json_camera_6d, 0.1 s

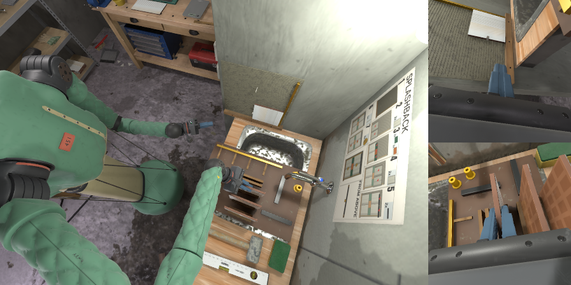R 159 208 874, 75 48 45, -38 87 -31, 9. L -19 -104 1073, 97 -19 12, -3 40 92, 0. Base. Camera 1053, -10 -37 -93
{"right": {"position": [0.159, 0.208, 0.874], "rotation": [0.540, -0.061, -0.840, -0.378, 0.874, -0.306], "gripper": 0.009}, "left": {"position": [-0.019, -0.104, 1.073], "rotation": [0.221, 0.898, -0.380, -0.034, 0.396, 0.917], "gripper": 0.000}, "base": [0.000, 0.000, 0.000]}

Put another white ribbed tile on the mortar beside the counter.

{"right": {"position": [0.157, 0.197, 0.849], "rotation": [0.539, -0.063, -0.840, -0.379, 0.872, -0.309], "gripper": 0.000}, "left": {"position": [-0.019, -0.104, 1.073], "rotation": [0.221, 0.898, -0.380, -0.034, 0.396, 0.918], "gripper": 0.000}, "base": [0.000, 0.000, 0.000]}
